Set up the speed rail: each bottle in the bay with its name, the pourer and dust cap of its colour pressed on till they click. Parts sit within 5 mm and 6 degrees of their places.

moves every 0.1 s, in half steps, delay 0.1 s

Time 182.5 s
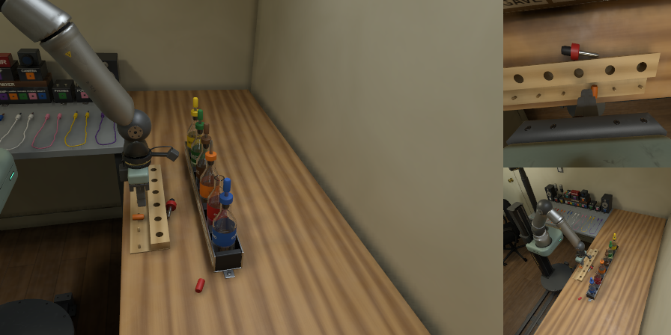C532 R438654441499600499526500403000e386525425

R503462495497514519531
R504476497497516519500
R501492496497516517500
R499506496498508511500
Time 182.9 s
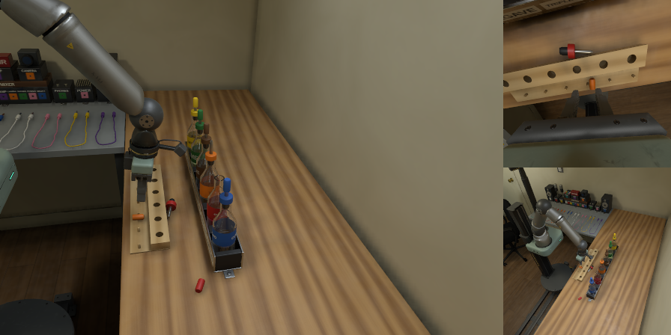C532 R439648440487599498515500401031e385524425

R500510498499504504500
R500506500
hold
hold
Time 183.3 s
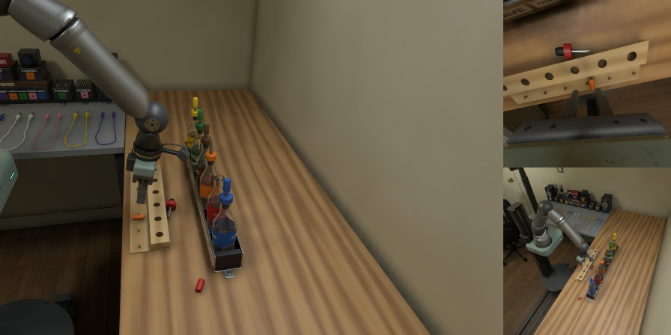C532 R439649439483599498512500401031e388526425

hold
hold
R497492496501496496500
R496482490502490489500
R495478485504486485500
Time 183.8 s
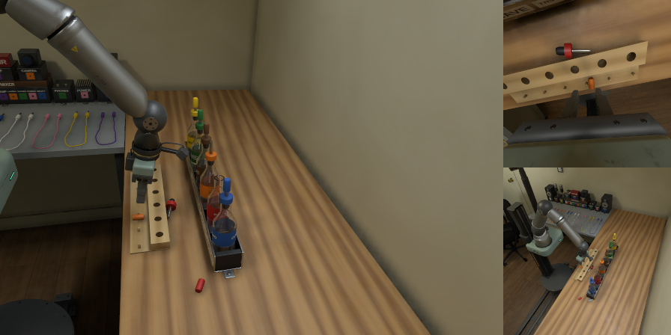C532 R439648439486599498514500401031e387526425

R495482485503484483469
R495490485503486483500
R494496489504488487500
R497504492503492493500
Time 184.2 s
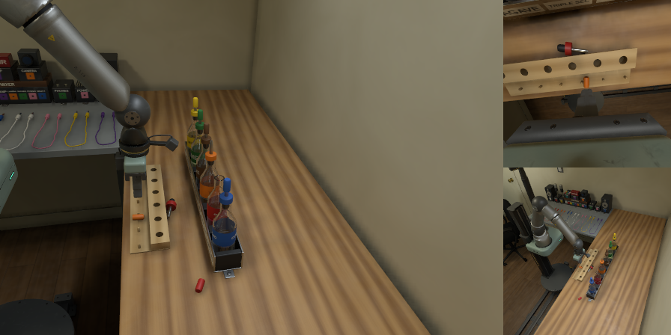C532 R438645435498600500525500403000e379520423

R499508496
R500508500
hold
hold
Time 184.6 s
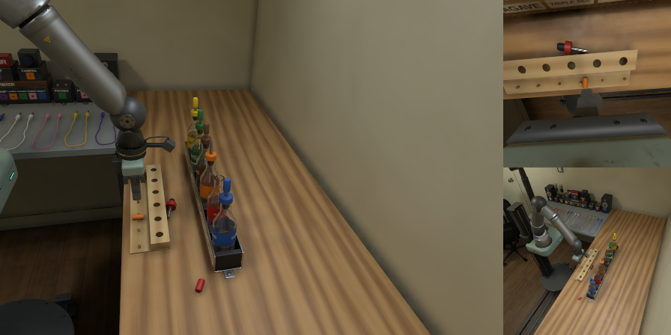C532 R437646435500600501527501404000e379520421

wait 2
R502514500
R502530500498500498500
R502546500
R500552502
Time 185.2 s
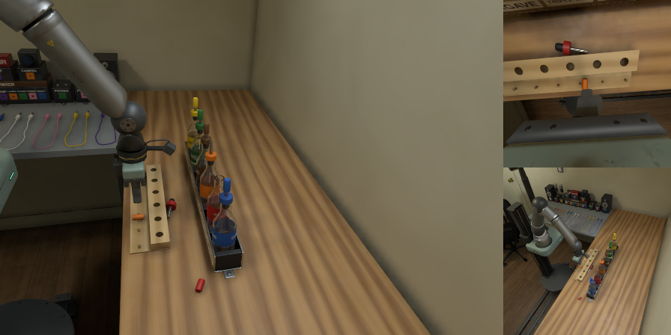C532 R438649435500600500527500404000e381521422

R500546500
R500534500
R500524500
R500518500
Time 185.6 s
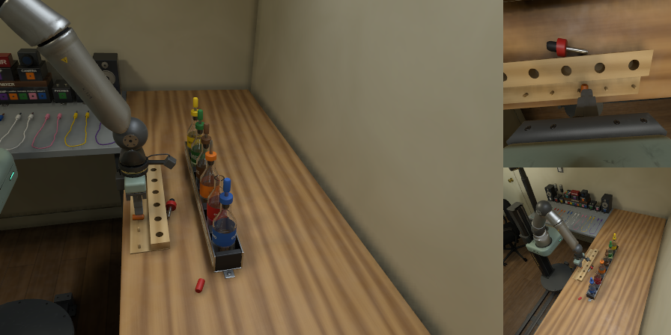C532 R438659435500600500527500404000e387526423

hold
R500504500
R501504506
R500504510
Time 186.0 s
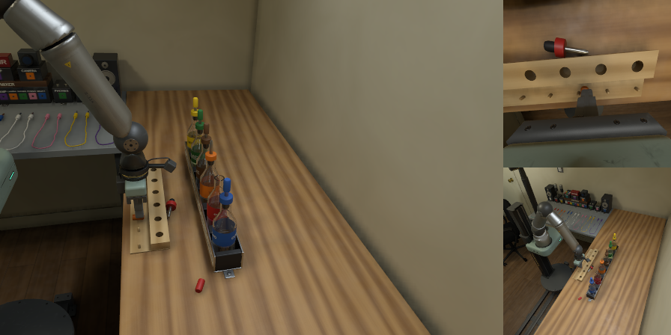C532 R438661435500600500527500404000e389527423

R500502514
R503504518
R503504520
R503504516
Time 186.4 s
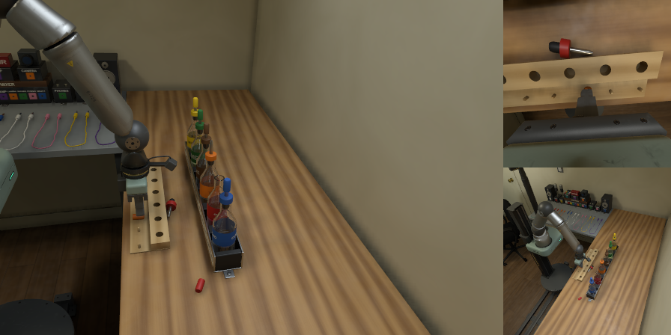C532 R438661437500600499527499404000e389527425

R503504516
R502502514
R501502508
R500498502
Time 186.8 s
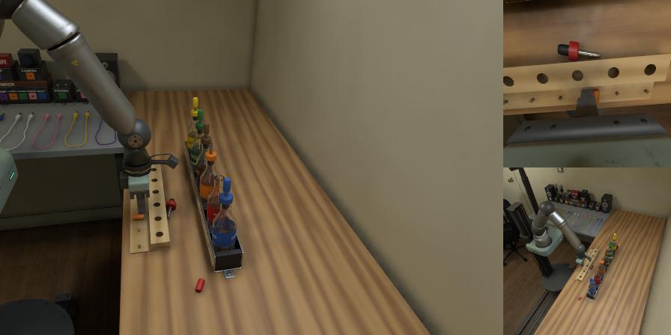C532 R438661441500600499527499404000e389528427

R500492500
R500486500
R500484500
R500482500
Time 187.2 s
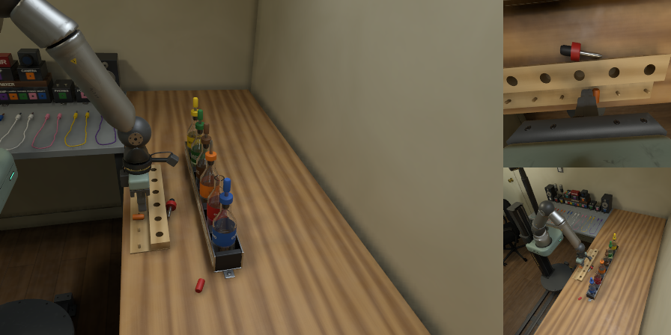C532 R438660441500600500527500404000e388527427

R500472500500502500500
R500462498500504500500
R499458496500508500500
R499462494500512500531
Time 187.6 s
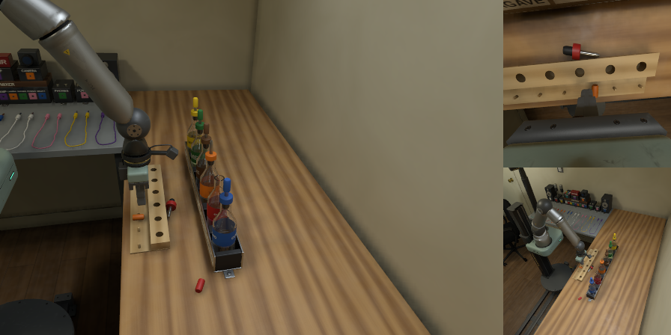C532 R438654441500600500526499403000e384524426

R499476494500512500500
R499490496500512500500
R500504498500508500500
R500508498
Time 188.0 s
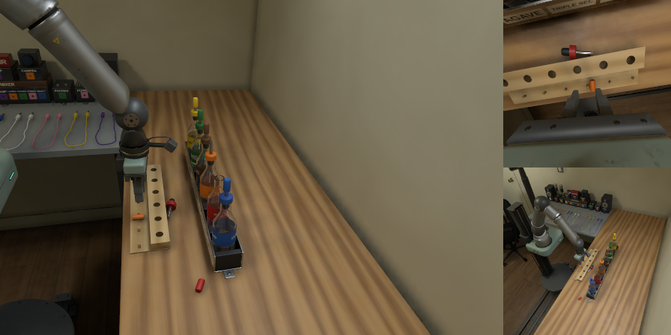C532 R438648440500600500517500401031e380521426

R500506498
hold
R500502500
hold
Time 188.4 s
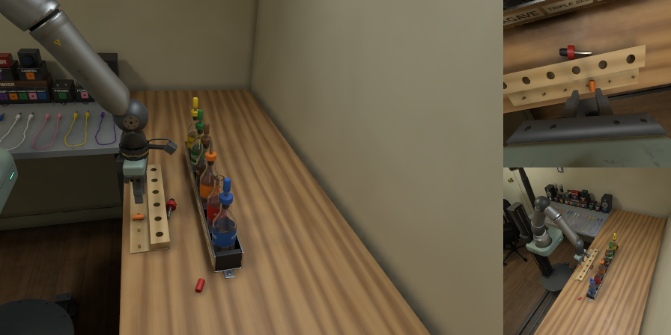C532 R438649439500600500516500401031e381521426

hold
hold
R501490496500498500500
R503480491500494500500
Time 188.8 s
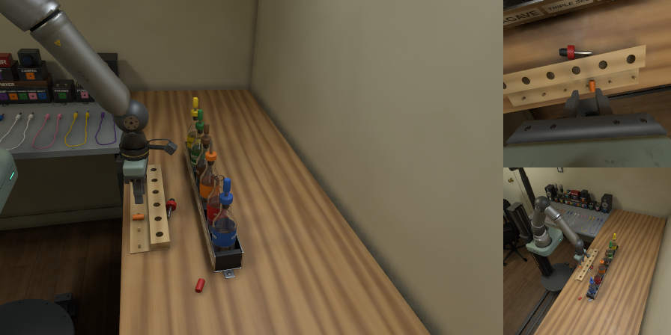C532 R438649439500600500516500401031e381521426

R502478488500490500500
R503480483500488502469
R503486483502488502500
R502496488502492500500
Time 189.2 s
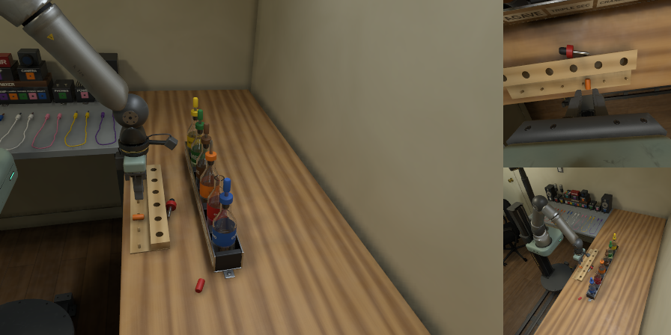C532 R439644436500600500523500403005e379520424

R501506494500496500500
R500510498
hold
R500502500
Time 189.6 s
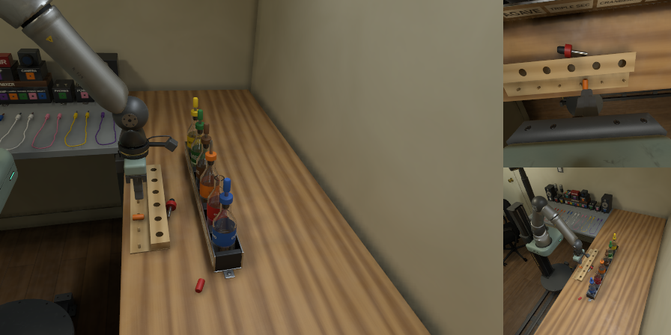C532 R439646435500600500526500404000e379520422

hold
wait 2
R498514500500498500500
R496530499
R494546499
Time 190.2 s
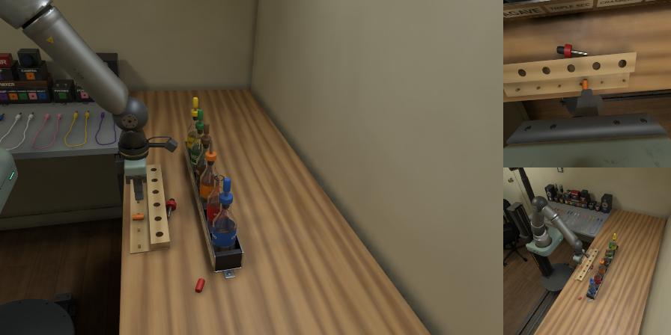C532 R439647435500600500527500404000e380521422

R496554501
R498546500
R500534500
R500524500
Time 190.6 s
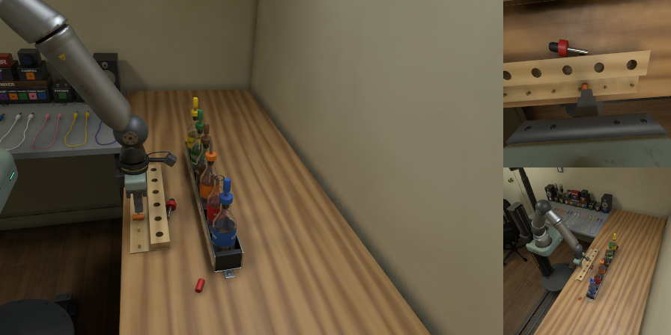C532 R438657435500600500527500404000e386525423

R500518500
hold
R500504500
R501504506
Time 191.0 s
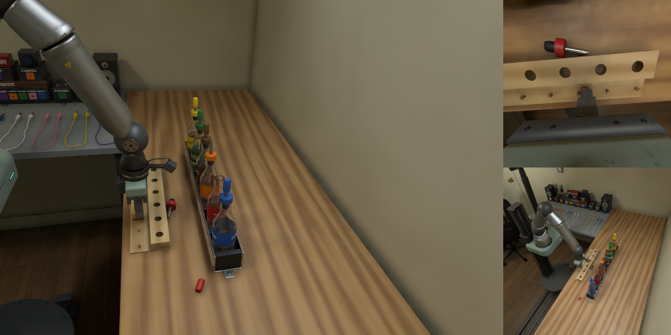C532 R438661435500600500527500404000e389527423

R500504510
R500502514
R503504516
R503504518
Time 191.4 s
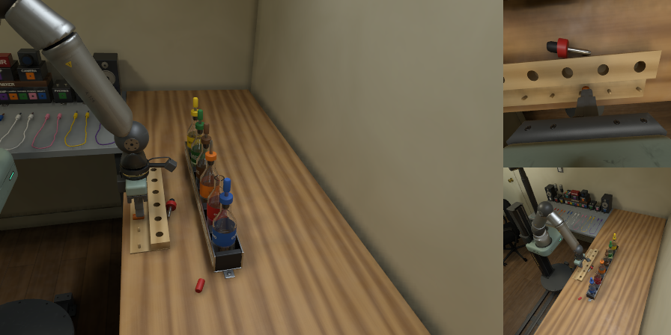C532 R438661437500600500527500404000e389527424

R503502516
R503504516e504502501
R503504516e504502501
Re500500502
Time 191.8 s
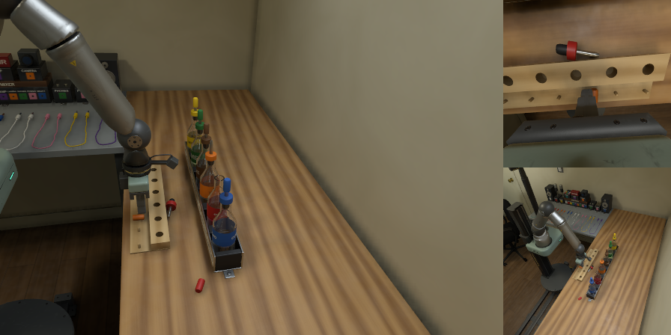C532 R438661440500600500527500404000e390528426

hold
R500492500
R500486500
R500482500
